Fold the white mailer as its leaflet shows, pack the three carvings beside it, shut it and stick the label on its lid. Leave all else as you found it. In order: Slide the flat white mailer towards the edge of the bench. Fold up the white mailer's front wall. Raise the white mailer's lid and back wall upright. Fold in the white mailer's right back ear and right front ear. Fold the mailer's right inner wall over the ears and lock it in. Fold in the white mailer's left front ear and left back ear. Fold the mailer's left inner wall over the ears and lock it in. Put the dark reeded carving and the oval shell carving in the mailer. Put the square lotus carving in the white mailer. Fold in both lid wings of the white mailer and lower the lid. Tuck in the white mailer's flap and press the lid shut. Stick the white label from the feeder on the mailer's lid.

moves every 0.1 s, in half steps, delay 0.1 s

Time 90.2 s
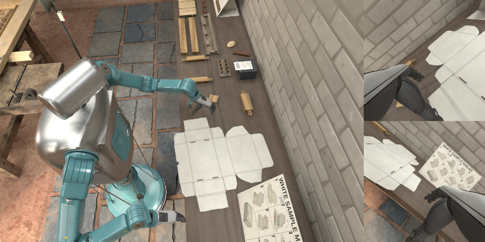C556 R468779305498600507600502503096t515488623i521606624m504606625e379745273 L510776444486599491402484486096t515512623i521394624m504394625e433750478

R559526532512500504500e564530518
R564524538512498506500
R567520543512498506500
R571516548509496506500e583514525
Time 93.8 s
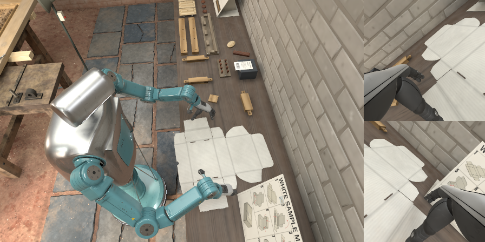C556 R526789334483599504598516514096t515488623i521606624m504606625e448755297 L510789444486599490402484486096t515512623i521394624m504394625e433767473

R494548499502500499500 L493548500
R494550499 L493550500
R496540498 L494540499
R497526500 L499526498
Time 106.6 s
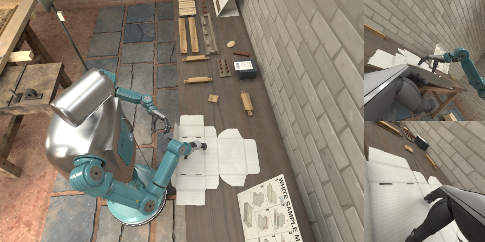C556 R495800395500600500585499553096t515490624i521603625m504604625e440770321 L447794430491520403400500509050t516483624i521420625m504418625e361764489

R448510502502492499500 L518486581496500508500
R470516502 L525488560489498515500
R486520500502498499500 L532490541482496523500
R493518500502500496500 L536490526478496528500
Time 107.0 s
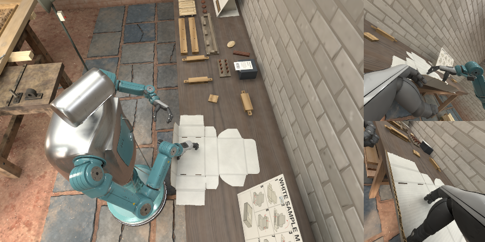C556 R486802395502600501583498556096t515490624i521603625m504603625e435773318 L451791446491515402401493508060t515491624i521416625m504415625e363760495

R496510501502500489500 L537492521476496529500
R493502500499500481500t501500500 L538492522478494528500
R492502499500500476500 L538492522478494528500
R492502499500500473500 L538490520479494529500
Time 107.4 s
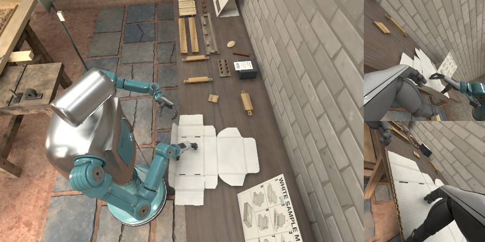C556 R485802396511599501582490557096t514490624i521603625m504603625e432774316 L459789451493496400404474508060t515491624i521416625m504415625e370761498

R492502499501500470500t502500500m501500501 L541490517479494529500
R490502500499500471500 L554488514485494530500e544492521
R492502499500500476500 L575486506493494532500e561486528
R494504499502500482500t503500500 L594484498500494532500e577482529
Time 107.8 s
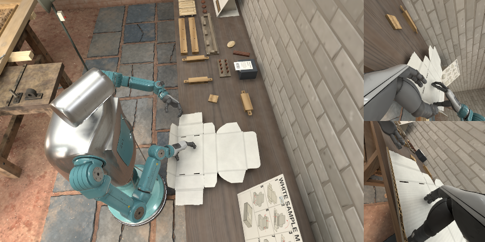C556 R484801395530595501578475557096t514491624i521603625m504604626e426777314 L469786454499482402411454509060t515491624i521416625m504415625e378761501

L602484492503496532500e588482524
L605484492503496532500e593480518
Rt504500500 L605486492505494531500
Rm499499499 L605492492505494528500
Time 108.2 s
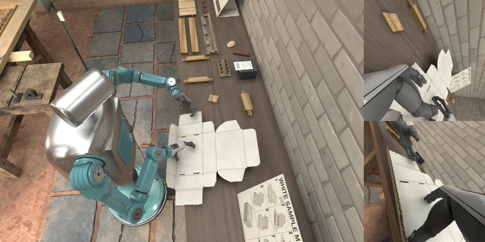C556 R484801395536593502577470557096t514491623i521603625m505604626e424777313 L491782452506484402424435506060t515491624i521416625m504415625e396757506

L605502490503496522500
L606510487503496518500
Rm500501500 L606514487504496517500
R500504500500502497500t504501500 L603512486506496515500
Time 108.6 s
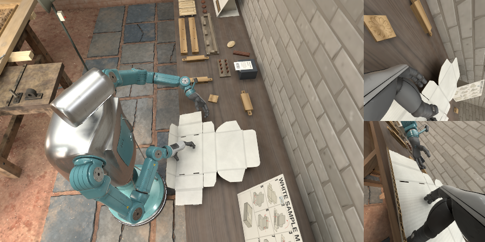C556 R484801395535594501577470557096t515490623i521603625m504602625e424777313 L513783450511487401435424503060t515491624i521416625m504415625e417756501

Rt504502500 L596512487505496514500
Rt504503500 L576510490505496511500
Rt504505501 L541506496
Rt503504501
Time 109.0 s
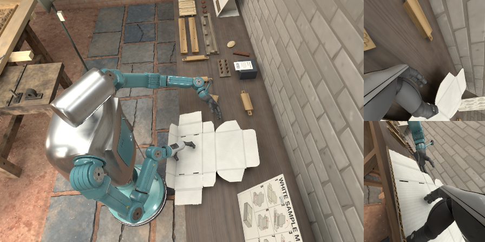C556 R483801395536593501577470557096t517491623i521603625m504604625e423778313 L531786447514491401442418499060t515491624i521416625m504415625e438753488

Rt502504501
hold
Rt501504501
hold
L500500500
Rt500504501
hold
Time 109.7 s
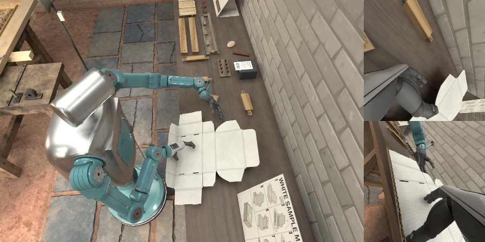C556 R483801395536593501577470556096t517491623i521603625m504604625e423778313 L531786447514492401442418498060t515491624i521416625m504415625e439752488

hold
R500500500500500500500t499504500
L500500500
hold
Rt500503501
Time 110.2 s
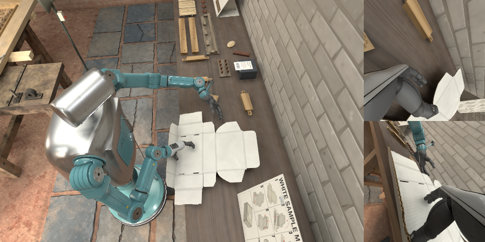C556 R483801395535594501577470556096t516493623i521603625m504604625e423778313 L531786447514492401442418498060t515491624i521416625m504415625e439752488

hold
Ri500501499m500501500 L505504487500502503500
Rt500501500i500503499m500503500 L517508461496506505500
L524510437495508506500
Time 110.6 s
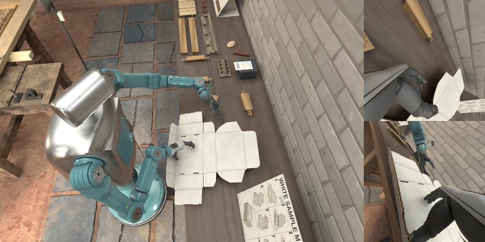C556 R483801396535594501577470556095t516493623i521603625m504604625e423778314 L531786447514492401443418499060t515491624i521416625m504415625e440752487

Rt500500499 L523510425495510506500
Rt500501500 L515508424493508505500
L506504422491508501500
R504506499501500502500 L499502430491506501500
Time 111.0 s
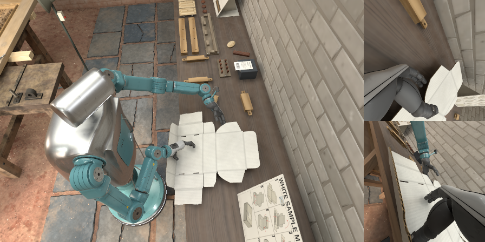C556 R483801396535594501577470556096t516492623i521606624m504606625e423778314 L535788432508488401446416506060t515491624i521416625m504415625e449750475

R509510499502500510500 L497498441493504500500
R512512499501500519500 L498500462496502501500
R513514498500500524500 L500498483
R513516498501500529500
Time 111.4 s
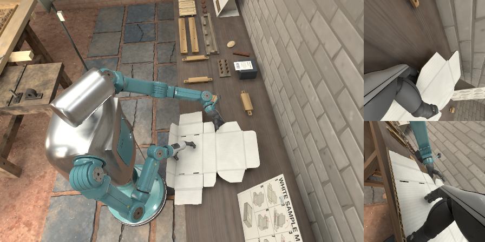C556 R484802396528596502579476556096t516492623i521606624m504606625e425777314 L534787420504483402447416512060t515491624i521416625m504415625e450752469

R512520496502500530500t500502501
R510520498502500528500 L500498500500502493500
R509522496500500524500m500501501 L494492499499502481500
R507522495499500520500 L490486500498504470500
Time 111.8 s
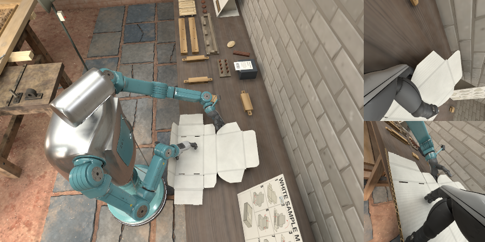C556 R485803396509600503582491556096t516491623i521606624m504605625e431775316 L534787419504483402446417513061t515491624i521414625m504415625e450752469

L487482502499504464500i501503501m500501500
Rm500502501 L484480502499504464500i501504501
Rt499502500 L481476501498506462500
Rm500503501 L477472502498510462500i501505500e478512518
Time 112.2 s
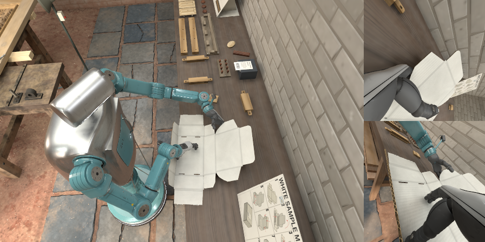C556 R485803396502600504583496556096t516491623i521606624m504605625e433774317 L531784419497482402428432514062t515491624i521413626m504415625e444757472

L471466503501512463500i501505500e477510523
L465464505502512464500
L463464506502512464500
Rm500503500 L462470505502512464500i500504500
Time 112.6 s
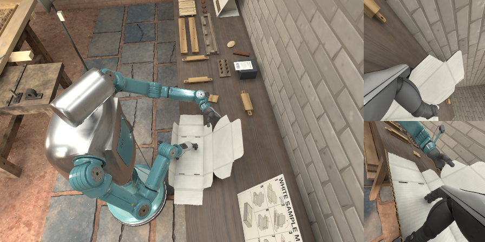C556 R485803396502600504583496556096t516491623i521606624m504605626e433774317 L524777420485485402414453520061t515491624i521415626m504415625e439760476

Rm500504500 L456476504504510463500
Rt498502500 L453480503504508463500
L452482505504506463500
L451486503504504463500
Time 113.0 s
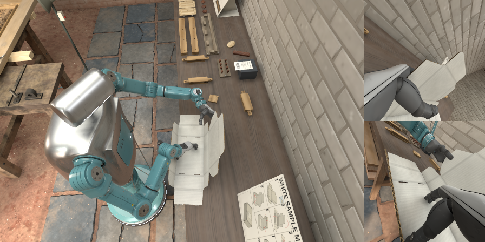C556 R485803396501600504583497556096t516491623i521606624m504606626e433774317 L515772421476493403406477525060t515491624i521416626m504415625e432763480

R500518497 L448492502504502463500i500503499
L448496502502500464500
L450500501500500466500i500502499
Rm500501500 L455504502499500471500i500501500e456518504
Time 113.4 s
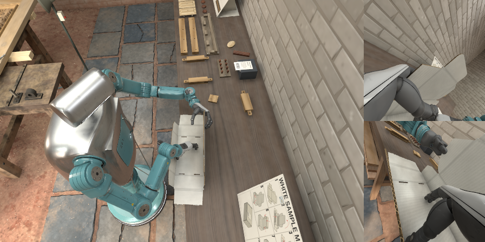C556 R485803396501600504583497556096t516491622i521606624m504608625e433774317 L504770422474503404404502526060t515491624i521417625m504415625e422768483

L461506500500500476500e465514503
L474504501500500483500e476510500
R500518497m500500501 L490502500499500491500i500501500e489504498
Li500500501
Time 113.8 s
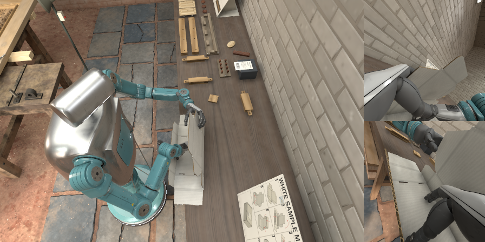C556 R485803396501600504583497556096t516491622i521606624m504608625e433774317 L496771422476508403405519526060t515491624i521417625m504415625e414771483

Rt498502500 L502502499
hold
Rm500499500
Lm500501500
Li500500499
L516500501501500509500
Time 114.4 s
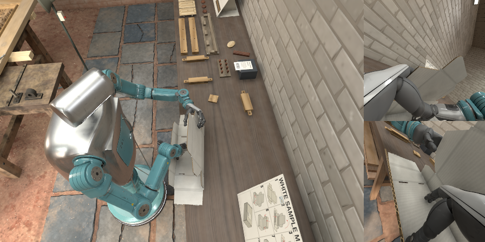C556 R485803396501600504583497556096t516490622i521606624m504608625e433774317 L495771422476508403406521525061t515491624i521416626m504415625e414771483

L534498500501502522500
Rm501498500 L550498502499502530500
L556500503498502536500m500502500
L556502503498500536500
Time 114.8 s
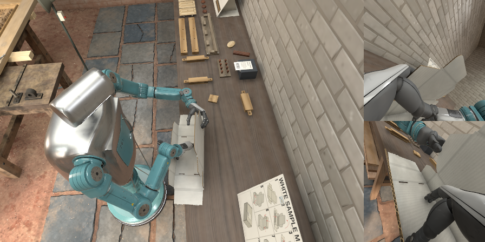C556 R485803396501600504583497556096t516490622i521606624m504608625e433774317 L501770422474504404404509526061t515491624i521416625m504415625e420769483

Rt497503501 L554506501498500536500
Rm500497501 L550512499496498537500
L549518497496496537500
L549520500496494537500
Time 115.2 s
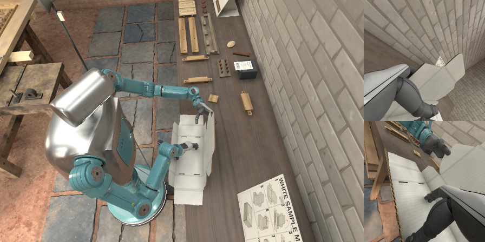C556 R485803396501600503583498556096t516490622i521606624m504607624e433774318 L512771422474495404405484527060t515491624i521416625m504416625e431764481

Rm501497502 L548520503497494534500
L547526511497492534500m500499500
L545530522497490534500m500499500
L536530531502488520500
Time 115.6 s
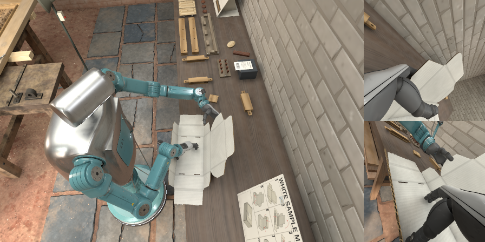C556 R485803396501600504583497556096t516490622i521606624m504607625e433774318 L522775423480486403411461524060t515491624i521416625m504417625e439760477

L525524539508488501500
L515520546513490484500
L510516549513492474500
L506512547515492470500
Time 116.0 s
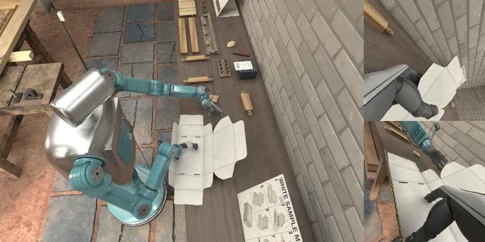C556 R485803396501600504583497556096t516490623i521606624m504607625e433774317 L528780431488489401411456515060t515491624i521416625m504416625e443756476

L506512547517492469500
L505512545515494470500
L505510543512494472500
Rm501496501 L505506528509496481500
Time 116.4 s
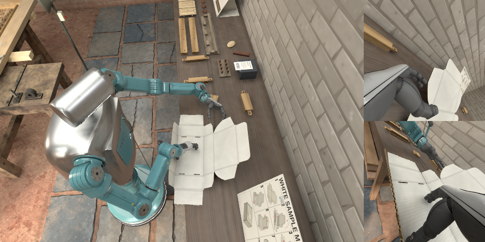C556 R485803396501600504583497556096t516490623i521606624m504607625e433774317 L529783441492503400403476507060t515491624i521416625m504416625e443756477

L501504512504498492500
hold
hold
hold
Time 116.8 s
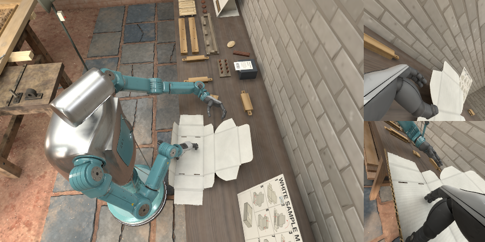C556 R485803396501600504583497556096t516490623i521606624m504607625e433774317 L530784444495507400401484504060t515491624i521416625m504416625e443755478

Rt497503500m500496500 L503502500
hold
L501506502503502500500t500504500i500495500m500495500
L496516508506508505500t500510500i500489500m500490500
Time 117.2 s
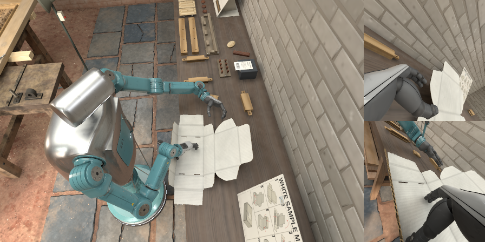C556 R485803396501600504583497556096t515490622i521606624m504607625e433774318 L530785445495507400401484504060t515491624i521416625m504416625e443755478

L494524512509512509500t500512500i500487500m500488500
L489524505511514509500e552446476
Rm501495502 L480526489514516510500e518482490
L477532474514514510500e491518501
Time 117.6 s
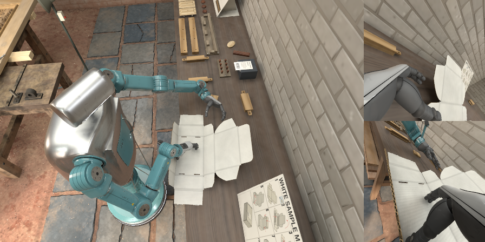C556 R485803396501600504583498556096t516490622i521606624m504607625e433774318 L527789446486514402403478511085t515503624i521403625m504404625e451747474

L478534454510512508500e466544504
L478530437508508504500e453556506
L477524428504506502500e449556504
L476514431499504498500
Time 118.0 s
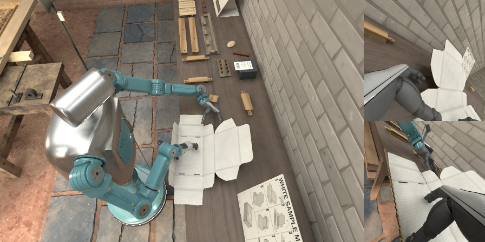C556 R485803396501600504583497556096t516490622i521606624m504607625e433774317 L522796435477520405405473517086t515504624i521402625m504403625e445754475

Rm501495501 L475512440498502497500
L471508455498500494500
L463504472499500491500
L461500486504500488500
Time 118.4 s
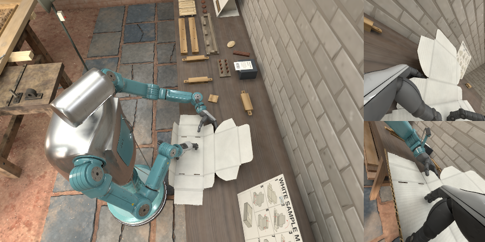C556 R485803396501600504583497556096t516490622i521606624m504607625e433774317 L515798424477520405405476518086t515504624i521402625m504403625e436763475

L464500494510500483500
Rm500495501 L464504491517500483500i500501501
L466506487523500481500i499502501
L471510483525500480500i498504501
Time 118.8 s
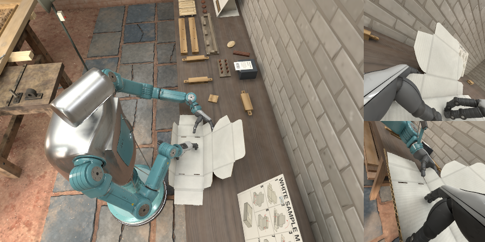C556 R485803396501600504583497556096t515489622i521606624m504606625e433774317 L509797423481532407402487516087t515504624i522400625m504403625e426767481

L483508483527498479500
L491508480528496480500
Rt499504501m501496502 L493508480528496480500i500503501
L496506483529494479500
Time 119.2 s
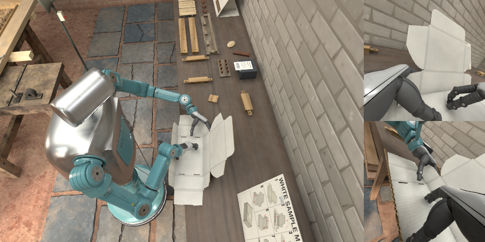C556 R485803396501600504583497556096t515489622i521606624m504606625e433774317 L506798421490552415401500512086t515504624i520403625m504403625e419768486

L497506485529494479500e491492519
Rt499504501 L497506485525496480500
Rm501497501 L498506490517498486500i501501500
L496508491510500493500i501500500
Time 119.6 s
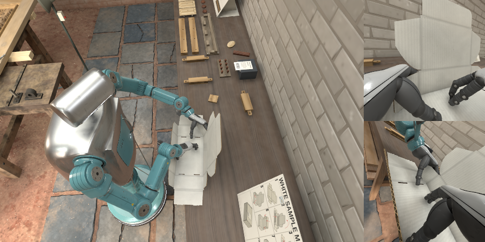C556 R485803396502600504583496556096t515489622i521606624m504605626e433774317 L506800419502567426401513509085t515504624i520404626m504403625e417767489

Li502500500
Rm501498501
Li501500500
L501506494i501500500
Rm501498500
Rm501499500
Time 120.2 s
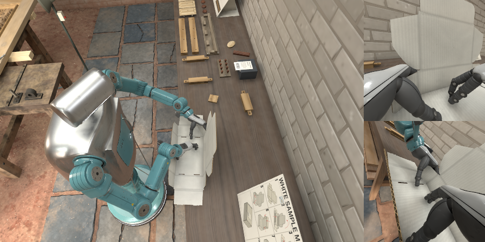C556 R485803396502600504583497556096t515489622i521606624m504605626e433774317 L506800419504568427401514508086t515504624i521402625m504403625e416767489

hold
hold
Rt500503501 L499506496i500501500
L494506495
Rm501499501 L491508494
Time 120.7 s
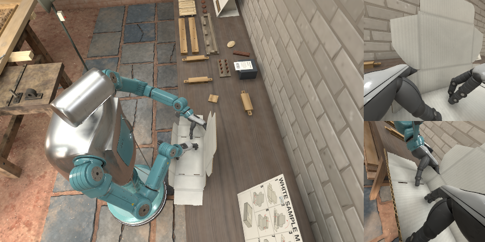C556 R485803396501600504583497556096t515489622i521606624m504605625e433774317 L505800419504568427401514509086t515504624i521402625m504403625e416767489

L489510495501500502500
Rm501500501 L492514496
Rt500504501 L497520495i500502501
L499524496
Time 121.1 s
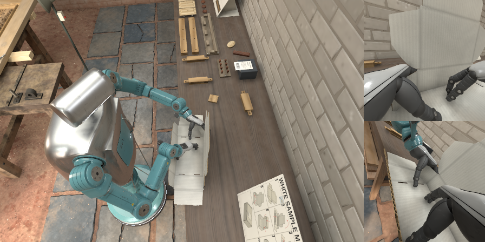C556 R485803396501600504583497556096t515490623i521606624m504606625e433774317 L504801418504568427401514508086t515504624i521402625m504403625e414768489

L499528498
Rt500503500m500500501 L498532497
L498534497
L497532495t492500500i500499499
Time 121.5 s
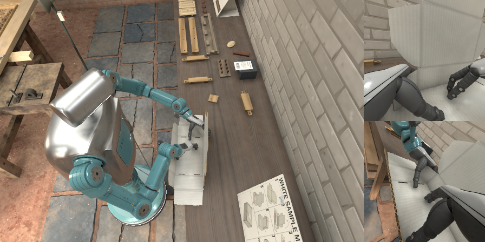C556 R485803396501600504583497556096t515490623i521606624m504606625e433774317 L504802419503568427401514508086t522504624i521404626m504403625e415768489

L498530497t489499500
Lt486499500
Rm501500500 L498526497t485499500i500499500
Lt483499500
R502516499 Lt481499500
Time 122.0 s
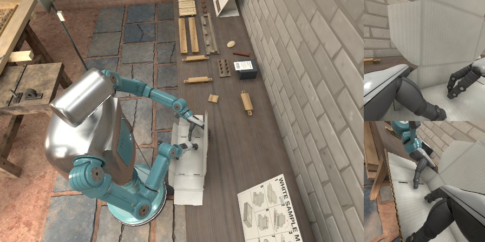C556 R485803396501600504583497556096t515490622i521606624m504607625e433774317 L504803419502568427401513508087t525504624i521403625m504403625e415768489

R500496497 Lt479499499
R500474497m500499500 Lt478498499
R502452486508504504500t500499501 Lt476498498
R501442470515512507500t500496501m499500500 Lt475497498
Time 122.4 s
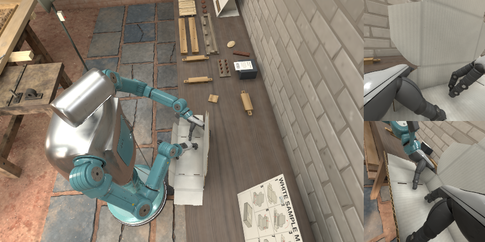C556 R485800395500600504583498556096t515492623i521606624m505606625e434774317 L504803418502568426401512508087t524505625i521402625m504403625e415768489

R498446452521518512500t500496500e492494461 Lt473497497
R499452442523522516500e484494453 Lt473496497
R499454440526524516500e478496452 Lt472496497
R498456438526524516500e472498454 Lt471495497
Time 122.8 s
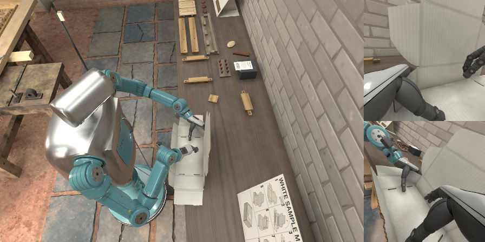C556 R484788385493598520590497544096t515488623i521606624m504607625e432773310 L504803418502567426401512508088t522505624i521402625m504403625e415768489

R498468431526524513500 Lt470495496
R499480422527526510500 Lt470495496
R498492413527526508500 Lt470494496
R497498409529526507500 Lt470494496
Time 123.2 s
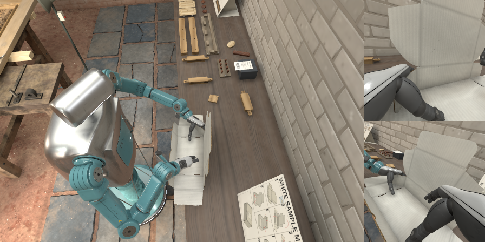C556 R483781371491591540597498526096t515488623i521606624m504607625e423773298 L504802418502567426401511508088t520505624i521402625m504403625e415768488

R497502409529526507500 Lt469494496
R497502409528526505500 Lt469493496
R495508413528526505500 Lt469493496
R495516420527526503500
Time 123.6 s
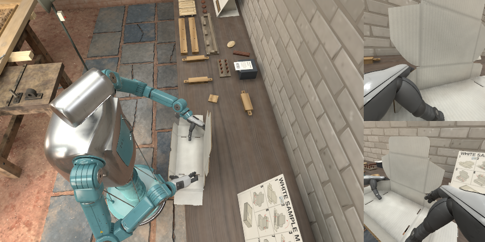C556 R482781352497580560600498507096t515488623i521606624m504607625e405769285 L504802418502567426401511507087t520505624i521402625m504403625e415768488

R494540436523530501500
R490564451522532499500 Li500501500
R486574463519532499500
R487570470516528498500
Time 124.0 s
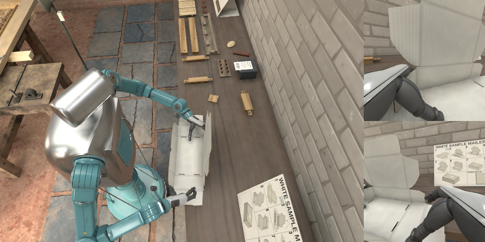C556 R480790339511568573599500485096t515488623i521606624m504607625e385767283 L504802418502567426401511507087t519505624i521403625m504403625e415768488

R493546483509518499500 Lt470492496
hold
hold
hold
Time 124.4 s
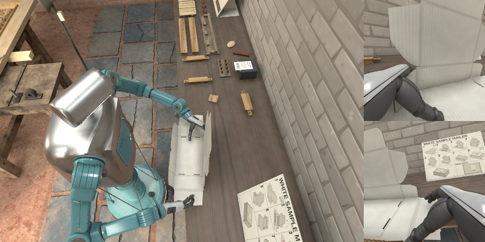C556 R479797336520564574597500475096t515488623i521606624m504607625e375768288 L504802418502567426401511507087t519505624i521403625m504403625e415768488

hold
Li500499500
R504502502
R505502504
Li500500501
Lt470491497
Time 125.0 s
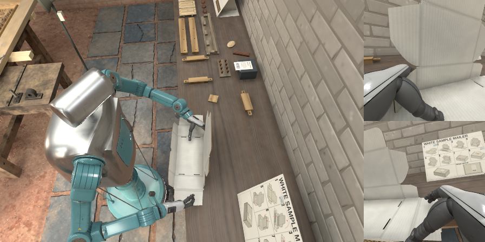C556 R479797337520564574597500475096t515488623i521606624m504607625e376769289 L504802418502567426401511507087t519505624i521402625m504403625e415768488

hold
Li500502500
Rt500497499i500503498m500501499 Li500503500
Rt500490496i500511494m500507496
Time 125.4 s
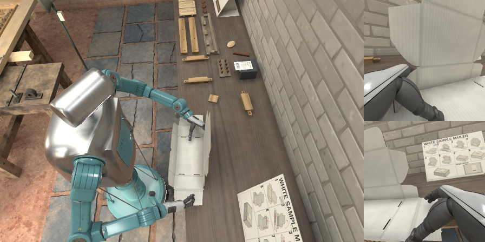C556 R479797337520564574597500475096t515488623i521606624m504607625e376769289 L504802418502567426401511507087t519505625i521402626m504403625e415768488

Rt499482490i500519488m500514491 Lt471491496
Rt500480486i500520486m500516489
Rt503484487i500515487m500516488
Rt501492492m500512491
